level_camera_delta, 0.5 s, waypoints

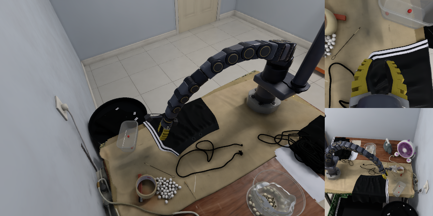R -79 706 487, -40 91 -12, -18 5 98, 26. Camera 802, -8 74 67, 99 11 0

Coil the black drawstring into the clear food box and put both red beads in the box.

R629548460515492458498
